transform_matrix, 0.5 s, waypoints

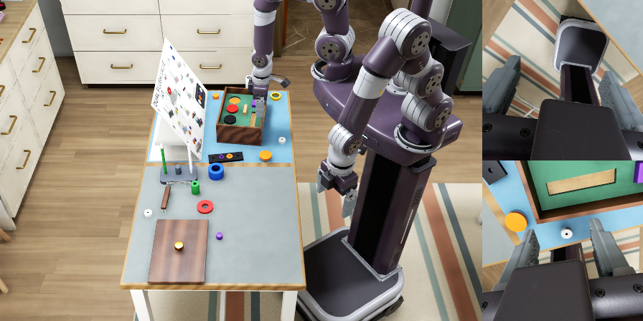R 197 -384 973, 0 0 -100, -65 -76 0, 61. L 352 193 1117, -1 0 -100, 0 -100 0, 94. Base. Camera 1059 844 2190, -38 -60 -70, -84 54 0
right matrix: 0.763 -0.646 -0.003 0.197 -0.646 -0.763 -0.002 -0.384 -0.001 0.003 -1.000 0.973; gripper: 0.061
left matrix: 1.000 -0.001 -0.006 0.352 -0.001 -1.000 0.001 0.193 -0.006 -0.001 -1.000 1.117; gripper: 0.094
base: 0.000 0.000 0.000

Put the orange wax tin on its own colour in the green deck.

right matrix: 0.764 -0.645 -0.005 0.241 -0.645 -0.764 0.002 -0.287 -0.005 0.001 -1.000 0.927
left matrix: 1.000 -0.001 -0.005 0.352 -0.001 -1.000 0.000 0.193 -0.005 0.000 -1.000 1.117
